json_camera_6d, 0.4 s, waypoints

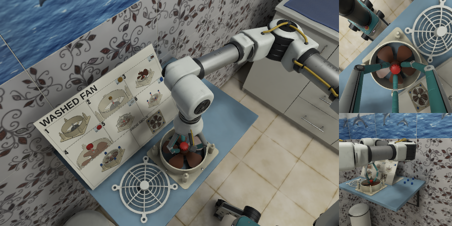R 49 112 831, -2 52 86, -91 -36 20, 37, tips 0 -25 200, 22 12 200, -22 12 199. Base. Camera 829, 2 -52 -85
{"arm": {"position": [0.049, 0.112, 0.831], "rotation": [-0.412, 0.775, -0.480, -0.911, -0.364, 0.196], "gripper": 0.037, "thumb": [0.000, -0.025, 0.200], "index": [0.022, 0.012, 0.200], "middle": [-0.022, 0.012, 0.199]}, "base": [0.000, 0.000, 0.000]}

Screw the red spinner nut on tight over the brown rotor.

{"arm": {"position": [0.049, 0.111, 0.830], "rotation": [0.366, 0.798, -0.479, -0.930, 0.301, -0.209], "gripper": 0.037, "thumb": [0.000, -0.024, 0.199], "index": [0.022, 0.012, 0.200], "middle": [-0.022, 0.012, 0.199]}, "base": [-0.001, 0.000, 0.000]}
